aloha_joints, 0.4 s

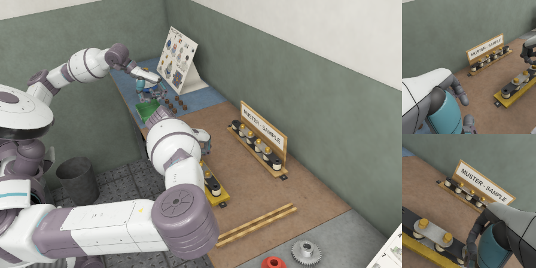R joints 143 38 -99 123 -116 82 -92, 686 -24 931, 0 0 -100, 100 0 0, 0, tips 23 50 132, 29 63 134, 9 56 78. L joints 125 82 -68 121 96 -68 32, 635 329 1024, -6 -25 -97, -97 25 0, 11, tips 24 -36 133, 26 -80 135, 9 -54 93. Torso joints 274. Base. Camera 391 -887 1693, 28 77 -58, 91 -41 -10
[2.189, 1.430, -1.194, 2.113, 1.668, -1.193, 0.555, 0.09, 0.024, -0.036, 0.133, 0.026, -0.080, 0.135, 0.009, -0.054, 0.093, 2.494, 0.663, -1.721, 2.146, -2.018, 1.424, -1.605, 0.00, 0.023, 0.050, 0.132, 0.029, 0.063, 0.134, 0.009, 0.056, 0.078, 0.274, 0.000, 0.000, 0.000]

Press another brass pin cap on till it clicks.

[2.187, 1.431, -1.195, 2.116, 1.665, -1.190, 0.558, 0.09, 0.024, -0.036, 0.133, 0.027, -0.080, 0.136, 0.009, -0.054, 0.092, 2.476, 0.557, -1.734, 2.107, -2.037, 1.436, -1.537, 0.00, 0.027, 0.066, 0.123, 0.032, 0.048, 0.125, 0.009, 0.056, 0.079, 0.276, 0.000, 0.000, 0.000]
